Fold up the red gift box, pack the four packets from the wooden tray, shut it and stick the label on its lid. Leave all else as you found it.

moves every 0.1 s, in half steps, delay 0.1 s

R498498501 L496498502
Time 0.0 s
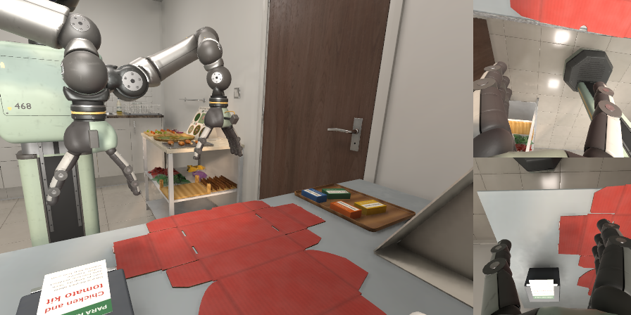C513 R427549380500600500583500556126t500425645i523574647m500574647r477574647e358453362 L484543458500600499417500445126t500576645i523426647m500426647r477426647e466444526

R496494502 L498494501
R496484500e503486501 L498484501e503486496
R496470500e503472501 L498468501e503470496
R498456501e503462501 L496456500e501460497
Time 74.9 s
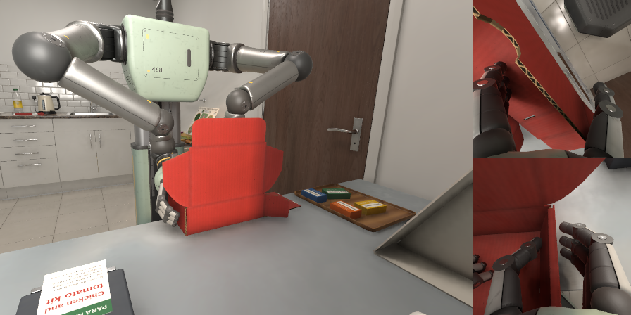C513 R466572404539564434413501450025t500477646i523520647m500519647r477520647e397482396 L494579442498599489516511598126t500576645i523426647m500426647r477426647e550471484

R498498499t500503499i500501500
R499492502 Lt500500501
R499488502496500500500t500503499m500501500r500501500 Lr500502501
R501488503505500503500t500501499i500501500m500502500r500502500
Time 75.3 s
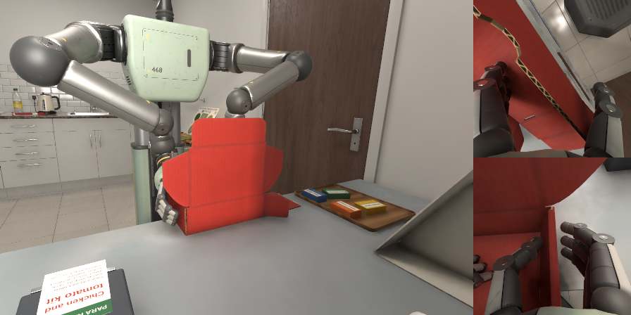C513 R466571404539563433413500450026t500477646i523521647m500521647r477521647e393486396 L494579442498599489516511598126t500576645i523426647m500426647r477426647e550471484

R499492502514500508500
R500498500519500511500
R499502497521500512500t500502498
R501506498521500512500 Li500522506
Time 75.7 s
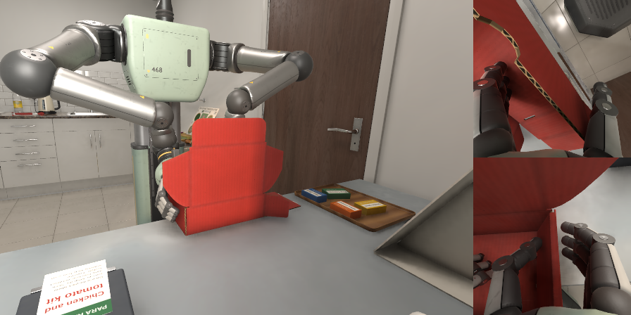C513 R467570404535571439413500450029t500476645i523522647m500522647r477522647e387492398 L494579442498599489516511598126t500576645i523426647m500426647r477426647e550471484

R501510498521500512500t500502499i500498500m500498500r500498500 Lt500499500m500516505
R499518497521500512500t500499500i500495500m500494500r500495500
R499526497518500509500
R498524496510500506500i500495500m500494500r500495500 Lt500500499
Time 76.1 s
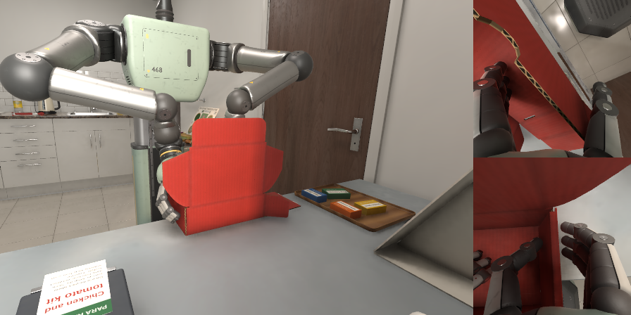C513 R467573404528583452413500450026t500476644i523520647m500520647r477520647e386492398 L494579442498599489516511598126t500575646i523426647m500426647r477426647e550471484

R498512496i500494500m500494500r500495500
R497508498t500499500m500494500r500495500
R497508498i500494500m500494500r500495500
R497508498i500494500m500494500r500494500 Lt500501500
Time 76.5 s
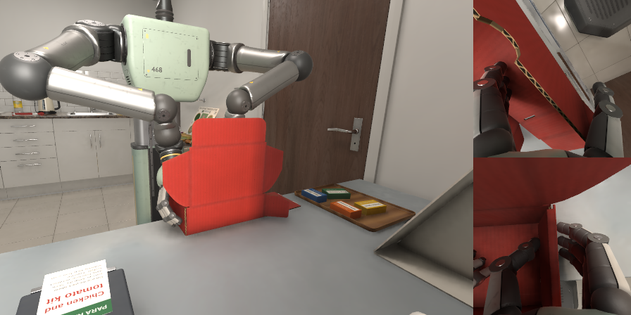C513 R466574404526585454414500450023t500473645i523514647m500514647r477517647e386492398 L494579442498599489516511598126t500575645i523426647m500426647r477426647e550471484

Rt500500501i500494500m500499500
R498508499i500499499r500494500 Lm500515505
Rt500501500r500494500
Ri500501499r500494499 Li500521506
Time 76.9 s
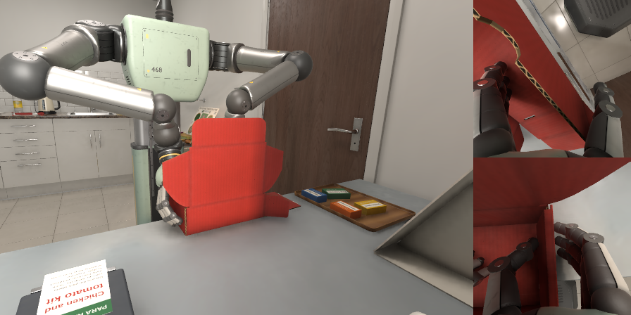C513 R466574403526585454414499450024t500470646i523511647m500511647r477514647e385492398 L494579442498599489516511598126t500576645i523426647m500426647r477426647e550471484

Rr500493499
hold
R500508500t500501500r500494500
Rt500506498i500497499m500496498r500497499
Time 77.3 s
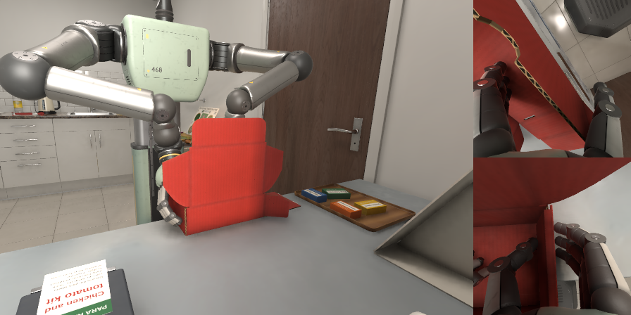C513 R466574403526585454414499450025t500469645i523512647m500512647r477510647e385492398 L494579442498599489516511598126t500576645i523426647m500426647r477426647e550471484

Rt500517495i500493497m500491496r500493497
R502506501t500526491i500488495m500487494r500489494
R502504501t500527490i500488495m500488495r500487494
R502502501m500488495
Rt500523491i500488495m500487495
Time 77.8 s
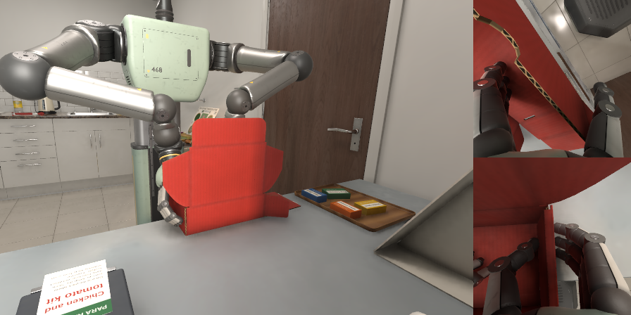C513 R466575403526585454413499450017t500475644i523510646m500509646r477509646e385492398 L494579442498599489516511598126t500576645i523426647m500426647r477426647e550471484

Rt500521492i500487495m500486495r500486495
R504500505t500518493i500488495m500487495r500486495
Ri500488495m500487495r500486495
Rt500514495i500488495 Lt500499500
